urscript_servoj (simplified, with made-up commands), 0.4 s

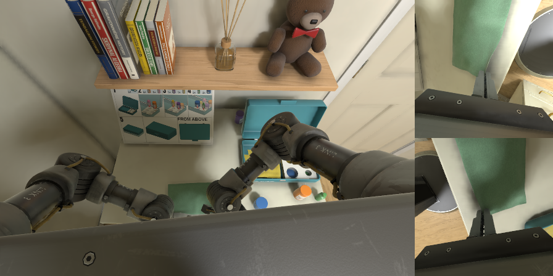R joints 51 0 -130 106 -73 -61 122, 238 -96 825, 26 -2 -97, 96 -8 26, 4. L joints 42 12 -123 108 -66 -85 95, 251 121 826, 47 -4 -88, -88 7 -47, 2. Torso joints 940. Base. Head -6 60. Camera 116 -6 1619, 49 -5 -87, -10 -99 0
right: servoj([0.8976, 0.0022, -2.2749, 1.8494, -1.2825, -1.0644, 2.1267])
right: rq_move(246)
left: servoj([0.7411, 0.2125, -2.1473, 1.8822, -1.1540, -1.4834, 1.6539])
left: rq_move(250)
set_torso([0.940])
set_base([0.000, 0.000, 0.0000])
set_head([-0.1006, 1.0521])

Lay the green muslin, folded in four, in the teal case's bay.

right: servoj([0.8964, 0.0007, -2.2742, 1.8485, -1.2862, -1.0649, 2.1302])
right: rq_move(162)
left: servoj([0.7417, 0.2117, -2.1481, 1.8816, -1.1536, -1.4834, 1.6544])
left: rq_move(180)
set_base([0.000, 0.000, -0.0002])
